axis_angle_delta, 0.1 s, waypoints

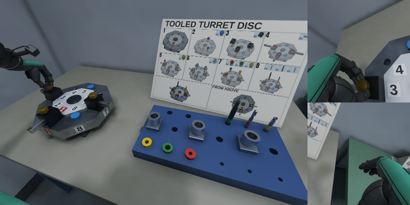R 372 -400 306, 0 1 -100, 90 -43 0, 96, tips 15 -12 123, 21 106 124, 4 106 125, -13 107 122, -28 104 102. L 470 624 98, 0 0 -100, -90 -45 0, 19, tips 21 -29 124, 23 -64 125, 6 -62 125, -10 -41 57, -22 -41 52. Base. Head 17 32. Camera 152 27 385, 72 25 -64, 29 -96 -4

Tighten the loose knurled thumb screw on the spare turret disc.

right position: 0.0 -0.1 0.0; rotation: -0.74 0.64 0.22 0.1
left position: 0.1 -0.1 0.1; rotation: 0.00 0.00 -1.00 14.2; gripper: 0.4; thumb: -0.5 -3.0 -1.3; index: -0.2 1.6 -0.6; middle: -0.1 1.6 -0.8; ring: -0.1 0.0 -0.1; little: 0.0 -0.1 -0.1
base: 0.0 0.0 0.0
head: -0.9 0.1
